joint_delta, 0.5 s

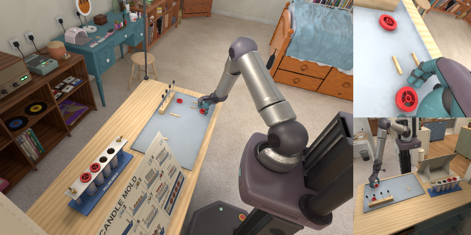R joints 49 67 -10 91 -28 -17 31, 396 -457 23, 0 0 -100, 63 -78 0, 54, tips 15 13 124, 24 81 125, 7 81 125, -10 40 66, -21 39 60. Torso joints 859. Base. Camera 279 539 891, 20 -69 -70, -93 -35 8

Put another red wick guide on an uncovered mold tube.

R498502498499502498499489t500505500i500494500m500495500r500500500l500500500 B500500500
